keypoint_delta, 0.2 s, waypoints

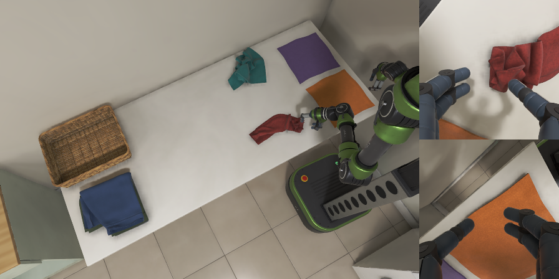R 850 1458 885, 0 100 0, -11 0 -99, 39, tips 0 -28 145, 12 27 147, -12 27 147. L 483 1492 666, -19 98 7, -91 -20 36, 50, tips 0 34 145, 12 -33 147, -12 -33 147. Base. Camera 1560, -3 93 36, 100 3 0

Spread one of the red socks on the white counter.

R500500500501500505500500496t500500500i500500500m500500500 L488505506499501500499501500t500500500i500500500m500500500 B500500500
